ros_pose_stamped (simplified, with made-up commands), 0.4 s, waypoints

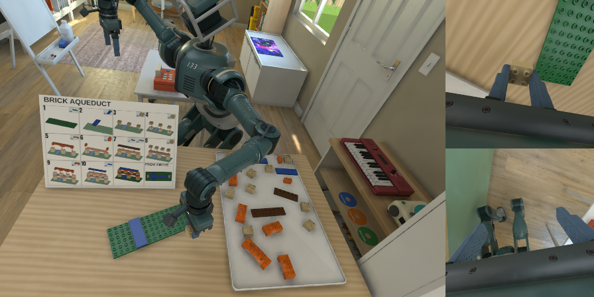R 359 -211 1075, 0 0 -100, 0 -100 0, 110. L 413 606 872, 0 -1 -100, -10 -100 1, 30. Base. Camera 645 894 1526, -52 -54 -66, -80 57 17
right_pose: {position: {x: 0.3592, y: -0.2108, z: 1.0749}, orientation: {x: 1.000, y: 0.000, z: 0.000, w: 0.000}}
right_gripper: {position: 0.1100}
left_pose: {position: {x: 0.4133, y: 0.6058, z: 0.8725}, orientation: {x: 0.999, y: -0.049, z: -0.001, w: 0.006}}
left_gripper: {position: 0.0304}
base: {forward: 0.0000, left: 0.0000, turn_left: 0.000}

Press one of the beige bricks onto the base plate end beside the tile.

right_pose: {position: {x: 0.3591, y: -0.2111, z: 1.0743}, orientation: {x: 1.000, y: 0.000, z: 0.000, w: 0.000}}
left_pose: {position: {x: 0.5361, y: 0.5288, z: 0.8581}, orientation: {x: 0.999, y: -0.053, z: 0.000, w: 0.006}}
left_gripper: {position: 0.0000}
base: {forward: -0.0001, left: 0.0000, turn_left: 0.000}
